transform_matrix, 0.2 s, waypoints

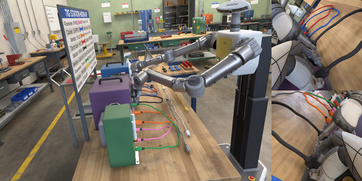R 766 -87 72, 22 0 -98, 2 100 0, 22, tips 15 29 133, 29 67 136, 7 69 136, -11 47 60. L 764 33 75, 26 0 -97, -3 100 0, 21, tips 15 -30 134, 29 -68 136, 2 -67 135, -12 -46 60. Base. Camera 779 1316 650, -1 -93 -36, -99 5 -9
right matrix: -0.975 0.016 0.222 0.766 0.016 1.000 -0.001 -0.087 -0.222 0.002 -0.975 0.072; gripper: 0.022; thumb: 0.015 0.029 0.133; index: 0.029 0.067 0.136; middle: 0.007 0.069 0.136; ring: -0.011 0.047 0.060
left matrix: -0.966 -0.032 0.256 0.764 -0.032 0.999 0.004 0.033 -0.256 -0.004 -0.967 0.075; gripper: 0.021; thumb: 0.015 -0.030 0.134; index: 0.029 -0.068 0.136; middle: 0.002 -0.067 0.135; ring: -0.012 -0.046 0.060
base: 0.000 0.000 0.000

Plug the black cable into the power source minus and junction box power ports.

right matrix: -0.976 0.017 0.219 0.762 0.017 1.000 -0.002 -0.087 -0.219 0.002 -0.976 0.073; thumb: 0.015 0.031 0.134; index: 0.028 0.068 0.135; middle: 0.007 0.070 0.135
left matrix: -0.966 -0.033 0.257 0.761 -0.033 0.999 0.004 0.033 -0.257 -0.005 -0.967 0.077; gripper: 0.022; index: 0.029 -0.069 0.136; middle: 0.001 -0.069 0.135; ring: -0.011 -0.046 0.060
